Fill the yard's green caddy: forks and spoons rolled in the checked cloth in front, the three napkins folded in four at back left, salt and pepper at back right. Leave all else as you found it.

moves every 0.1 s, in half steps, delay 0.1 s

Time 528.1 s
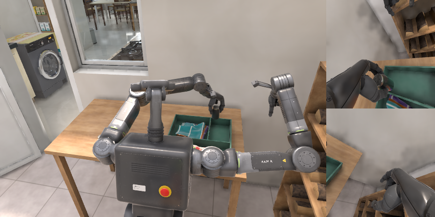C533 R623657483500600500545500589039t515509624i515584626m506543574r490541566l478539559e619661404 L564676516500600500408500460034t515482624i524431626m506433625r490457556l478458551e462637502

L524518494
L524526494
L522536494
L518544496
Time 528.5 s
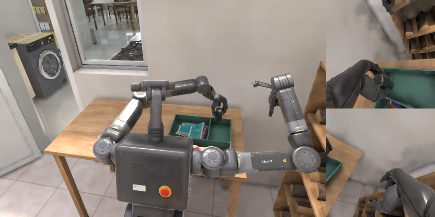C533 R623657483500600500545500589039t515509624i515584626m506543574r490541566l478539559e619661404 L569681515500600500408500460034t515482624i524431626m506433625r490457556l478458551e467640501

L512550497
L508550497
L504548498
L502544498
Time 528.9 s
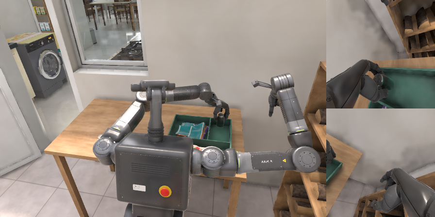C533 R623657483500600500545500589039t515509624i515584626m506543574r490541566l478539559e619661404 L571691515500600500408500460034t515482624i524431626m506433625r490457556l478458551e469645501

L500536498502500500500
L498528498e506530505
L498518498e504524504
L496512498
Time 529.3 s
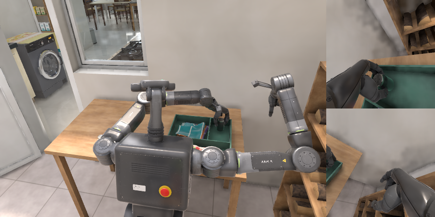C533 R623657483500600500545500589039t515509624i515584626m506543574r490541566l478539559e619661404 L571698515500600500408500460034t515482624i524431626m506433625r490457556l478458551e469650503

L498506498
L498508498
L498508498
L496506500
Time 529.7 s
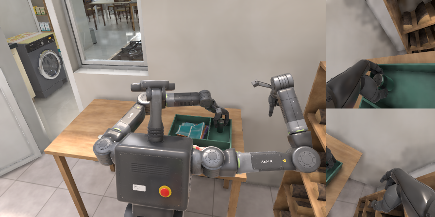C533 R623657483500600500545500589039t515509624i515584626m506543574r490541566l478539559e619661404 L571700515500600500408500460034t515482624i524431626m506433625r490457556l478458551e469651503

L496502498m501507498
hold
L498500498
hold
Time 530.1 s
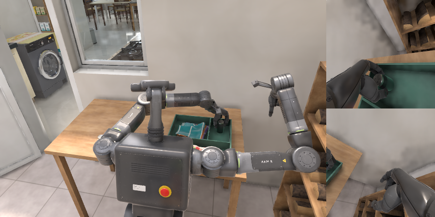C533 R623657483500600500545500589039t515509624i515584626m506543574r490541566l478539559e619661404 L571700515500600500408500460034t515482624i524431626m507433625r490457556l478458551e469651503

hold
Lt501490499i499506499m500504499
L496500498t500499500i500500501m500501500
Lt500501500i500499500m500499500
Lt500501500i500498500m500498500
Lt500502500i500498499m500498500
Lt500503500i500498500m500497500
Lt500507500i500490500m500489500r500501504l500501503
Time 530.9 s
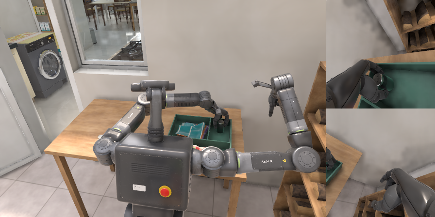C533 R623657483500600500545500589039t515509624i515584626m506543574r490541566l478539559e619661404 L571701515500600500408500460040t515484625i524428626m507430626r490457556l478458551e469652503

Lt500508500i499489500m500487500r500501503
Lt500504500r500502507l501502506
Lt501500500r500501504
Ll500500503
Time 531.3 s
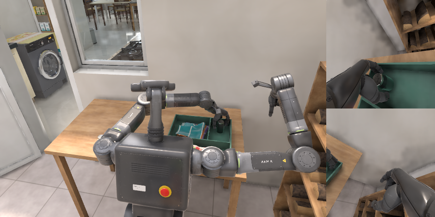C533 R623657483500600500545500589039t515509624i515584626m506543574r490541566l478539559e619661404 L571701515500600500408500460058t514491625i524418626m507417626r490459561l478460555e469652503

Lr500500502l500500502
Lr500500502l500500502
L496498496r500500502
Lr500500502
hold
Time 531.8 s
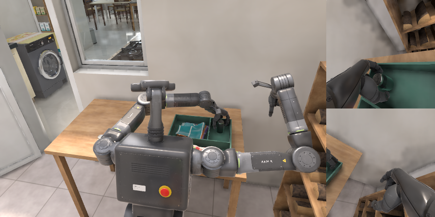C533 R623657483500600500545500589039t515509624i515584626m506543574r490541566l478539559e619661404 L571701514500600500408500460057t515489625i523417626m507417626r490459564l478461559e469651503

L496498496r500501501
L494498497
hold
hold
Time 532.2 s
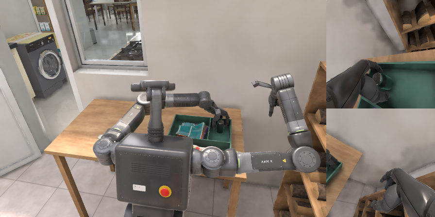C533 R623657483500600500545500589039t515509624i515584626m506543574r490541566l478539559e619661404 L570701514500600500408500460057t515489625i523417626m507417626r490460566l478461559e468651504

Ll500500501
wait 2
L498486498
L498472498
L498456498
L498448498
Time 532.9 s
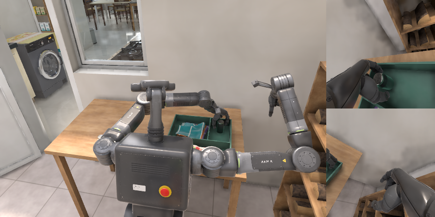C533 R623657483500600500545500589039t515509624i515584626m506543574r490541566l478539559e619661404 L570698514500600500408500460057t515489625i523417626m507417626r490460566l478461560e468650503

L498438498
L494432499t500503500i500497500m499497500e505468488
L466430503t500506500i500494500m499494500e478464502
L436434505e445464517
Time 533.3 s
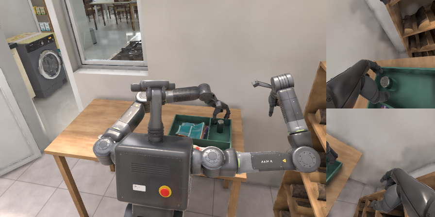C533 R623657483500600500545500589039t515509624i515584626m506543574r490541566l478539559e619661404 L570688514500600500408500460058t515490625i523417626m507416626r490460566l478461560e468646502

L408448508e420470529
L398460509e410472528
L394472507
L394478507
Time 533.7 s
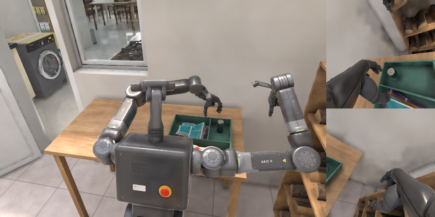C533 R623657483500600500545500589039t515509624i515584626m506543574r490541566l478539559e619661404 L556678516501600501408501460069t515495625i523411626m506411626r490460566l478461560e454639506

L394482505
L394484505
L392486503e402498506
L394490503e406498500
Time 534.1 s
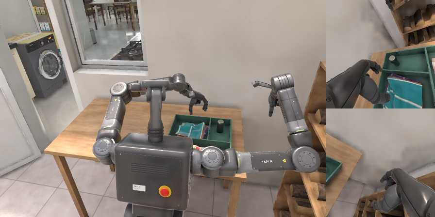C533 R623657483500600500545500589039t515509624i515584626m506543574r490541566l478539559e619661404 L533674517501600501408501460069t515495625i523411626m506411626r490460566l478461560e430638510

L394492501
L396494501
L396494501
L398494501
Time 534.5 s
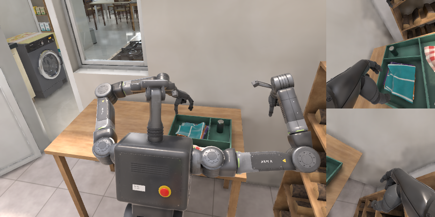C533 R623657483500600500545500589039t515509624i515584626m506543574r490541566l478539559e619661404 L513673517501600501408501460069t515495625i523411626m506411626r490460566l478461560e410640509

L400496498e414512477
L402498498
L403498498
L403498496
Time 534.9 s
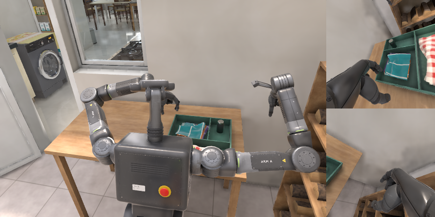C533 R623657483500600500545500589039t515509624i515584626m506543574r490541566l478539559e619661404 L495673517501600501408501460069t515495625i523411626m506411626r490460566l478461560e393643503

L403500496
L405500496
L409502494e426522452
L409504494e431518448
